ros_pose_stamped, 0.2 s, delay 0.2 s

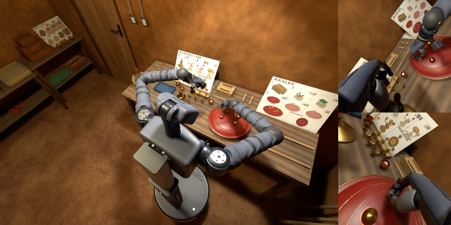R 591 -51 97, 0 1 -100, 76 64 0, 0, tips 28 49 117, 23 61 125, 6 62 125, -10 40 59, -22 40 54. L 490 131 312, 0 0 -100, -89 45 0, 29, tips 16 -17 107, 17 -77 108, 6 -44 74, -10 -40 66, -21 -39 60. Base. Camera -213 -275 1165, 41 44 -80, 60 -79 -12
right_pose: {position: {x: 0.5909, y: -0.0514, z: 0.0975}, orientation: {x: -0.422, y: -0.907, z: -0.003, w: 0.002}}
right_gripper: {position: 0.0000}
right_thumb: {thumb_x: 0.0281, thumb_y: 0.0494, thumb_z: 0.1172}
right_index: {index_x: 0.0230, index_y: 0.0610, index_z: 0.1246}
right_middle: {middle_x: 0.0060, middle_y: 0.0624, middle_z: 0.1248}
right_ring: {ring_x: -0.0098, ring_y: 0.0404, ring_z: 0.0588}
right_little: {little_x: -0.0219, little_y: 0.0404, little_z: 0.0538}
left_pose: {position: {x: 0.4904, y: 0.1311, z: 0.3115}, orientation: {x: 0.526, y: -0.850, z: 0.002, w: 0.001}}
left_gripper: {position: 0.0288}
left_thumb: {thumb_x: 0.0159, thumb_y: -0.0167, thumb_z: 0.1066}
left_index: {index_x: 0.0166, index_y: -0.0774, index_z: 0.1081}
left_middle: {middle_x: 0.0063, middle_y: -0.0435, middle_z: 0.0743}
left_ring: {ring_x: -0.0096, ring_y: -0.0401, ring_z: 0.0661}
left_little: {little_x: -0.0214, little_y: -0.0387, little_z: 0.0597}
base: {forward: 0.0000, left: 0.0000, turn_left: 0.000}

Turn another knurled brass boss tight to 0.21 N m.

right_pose: {position: {x: 0.5911, y: -0.0582, z: 0.0947}, orientation: {x: -0.421, y: -0.907, z: 0.001, w: 0.002}}
right_gripper: {position: 0.0532}
right_thumb: {thumb_x: 0.0078, thumb_y: 0.0050, thumb_z: 0.1235}
right_index: {index_x: 0.0238, index_y: 0.0740, index_z: 0.1254}
right_middle: {middle_x: 0.0065, middle_y: 0.0745, middle_z: 0.1253}
right_ring: {ring_x: -0.0098, ring_y: 0.0399, ring_z: 0.0658}
right_little: {little_x: -0.0215, little_y: 0.0396, little_z: 0.0582}
left_pose: {position: {x: 0.4901, y: 0.1296, z: 0.3121}, orientation: {x: 0.526, y: -0.850, z: 0.001, w: 0.000}}
left_thumb: {thumb_x: 0.0159, thumb_y: -0.0158, thumb_z: 0.1070}
left_index: {index_x: 0.0166, index_y: -0.0774, index_z: 0.1080}
left_middle: {middle_x: 0.0063, middle_y: -0.0435, middle_z: 0.0744}
left_ring: {ring_x: -0.0096, ring_y: -0.0402, ring_z: 0.0662}
left_little: {little_x: -0.0213, little_y: -0.0387, little_z: 0.0598}
base: {forward: -0.0002, left: 0.0000, turn_left: -0.002}
